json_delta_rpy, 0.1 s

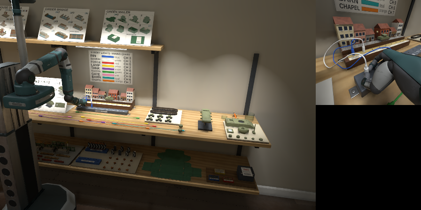R 155 546 32, -36 55 -76, 79 61 7, 1, tips 19 35 106, 18 57 108, 6 45 63. Base. Camera 1107 -1372 822, -12 93 -35, 99 15 4

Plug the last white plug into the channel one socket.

{"arm": {"position": {"x": 0.1, "y": -0.2, "z": 3.3}, "grip": 0.00}}
